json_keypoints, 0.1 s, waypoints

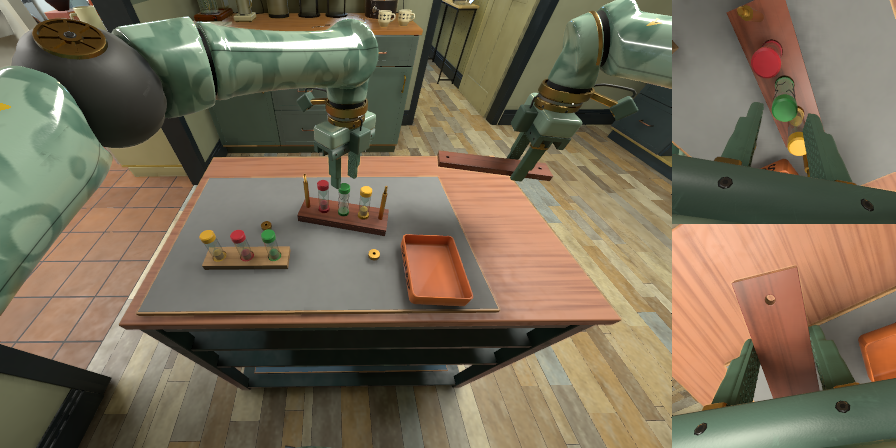R 654 -322 938, 0 0 -100, -99 15 0, 45. L 621 22 917, 0 0 -100, 75 -66 0, 38. Camera 207 6 1233, 66 5 -75, 8 -100 0
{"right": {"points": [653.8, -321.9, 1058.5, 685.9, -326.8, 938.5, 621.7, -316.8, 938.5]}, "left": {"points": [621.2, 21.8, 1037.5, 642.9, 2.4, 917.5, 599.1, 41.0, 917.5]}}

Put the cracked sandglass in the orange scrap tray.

{"right": {"points": [653.0, -322.2, 1058.8, 683.3, -326.4, 938.8, 622.9, -317.4, 938.8]}, "left": {"points": [621.7, 21.0, 1004.3, 643.9, 2.0, 884.4, 600.4, 41.0, 884.3]}}
